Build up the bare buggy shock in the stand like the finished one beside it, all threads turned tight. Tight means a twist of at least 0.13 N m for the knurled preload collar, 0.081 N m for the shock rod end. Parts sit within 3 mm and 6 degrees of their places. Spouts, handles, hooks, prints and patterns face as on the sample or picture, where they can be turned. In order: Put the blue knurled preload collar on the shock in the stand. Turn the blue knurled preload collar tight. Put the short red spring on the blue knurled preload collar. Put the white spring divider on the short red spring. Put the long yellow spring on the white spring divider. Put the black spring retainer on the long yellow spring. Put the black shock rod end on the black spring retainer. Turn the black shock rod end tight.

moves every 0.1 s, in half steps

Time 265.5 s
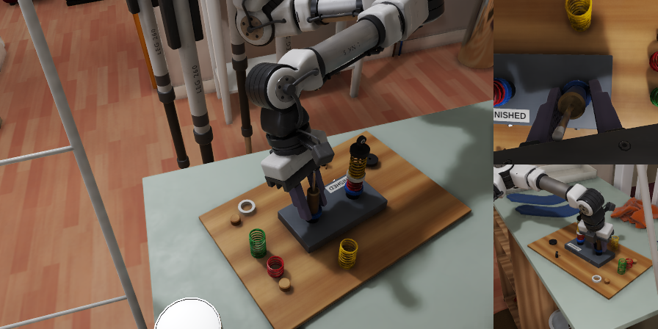C545 R519643361524593471423500436031e572586436

R499500501500562500510
R499500501500540500500
hold
R500500503501486501500
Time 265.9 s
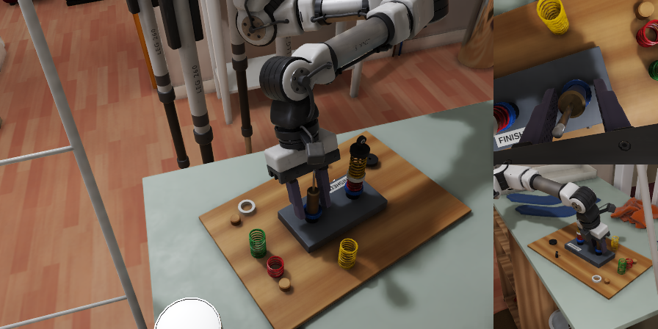C545 R519643361517593466411500455041e576588441

R501500501501460501500
R501502499500436500500
R501502501500418500500e460486452
R501500501500410500500
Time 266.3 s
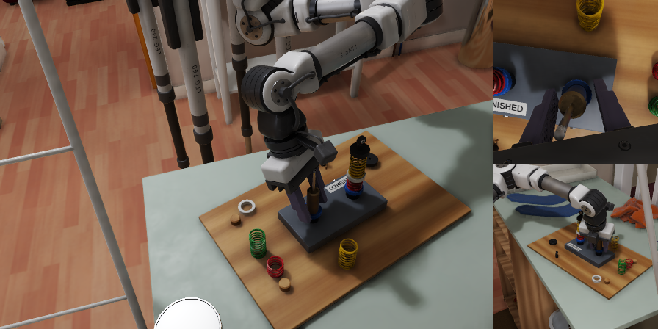C545 R520643361531593479444500417041e570585434

R501500501503406500500
R500498503501402499500
R500498503500404500500
R500500503500420500500
